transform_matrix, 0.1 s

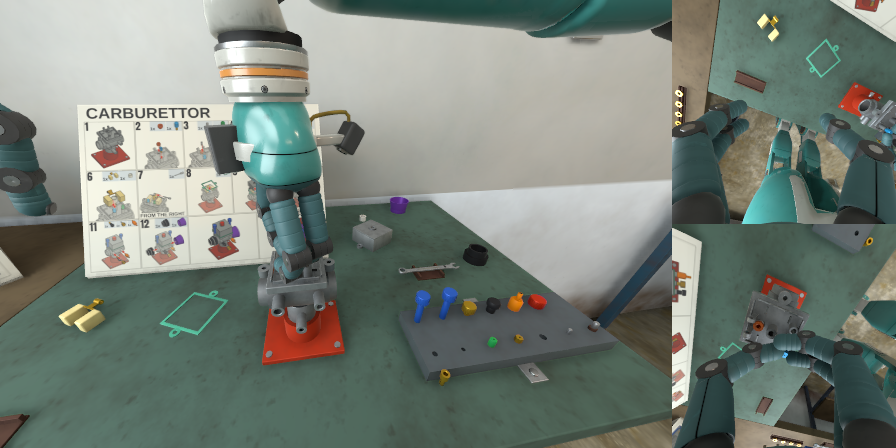R 390 6 135, 1 0 -100, -90 -43 -1, 0, tips 0 -8 130, 12 -1 127, -12 9 132. L 370 235 220, 1 0 -100, 34 -94 0, 80, tips 0 49 146, 12 -48 146, -12 -48 146. Base. Head -9 29. Camera 198 -14 282, 87 -13 -48, -15 -99 0
right matrix: 0.432 -0.902 0.007 0.390 -0.902 -0.432 -0.003 0.006 0.006 -0.005 -1.000 0.135; gripper: 0.000; thumb: 0.000 -0.008 0.130; index: 0.012 -0.001 0.127; middle: -0.012 0.009 0.132
left matrix: 0.939 0.343 0.006 0.370 0.343 -0.939 -0.002 0.235 0.004 0.004 -1.000 0.220; gripper: 0.080; thumb: 0.000 0.049 0.146; index: 0.012 -0.048 0.146; middle: -0.012 -0.048 0.146
base: 0.000 0.000 0.000
head: -0.150 0.500

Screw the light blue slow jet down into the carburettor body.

right matrix: -0.025 -1.000 0.008 0.385 -1.000 0.025 0.002 0.007 -0.002 -0.008 -1.000 0.134; thumb: 0.000 0.009 0.116; index: 0.012 -0.009 0.122; middle: -0.012 -0.011 0.119
left matrix: 0.939 0.343 0.006 0.370 0.343 -0.939 -0.002 0.235 0.005 0.004 -1.000 0.220; gripper: 0.081
head: -0.147 0.499
